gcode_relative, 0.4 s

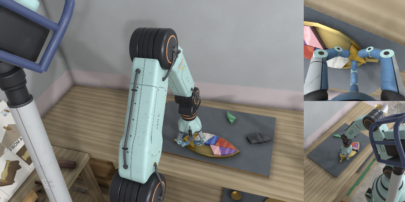R 373 -87 37, 0 -1 -100, 35 94 -1, 23, tips 0 -20 132, 16 9 133, -18 9 133. Base. Camera -402 -207 900, 74 25 -62, 22 -97 -13

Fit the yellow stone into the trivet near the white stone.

G91 G1 X0.0 Y0.1 Z-5.6 A0.0 B0.0 C0.0 S8.4
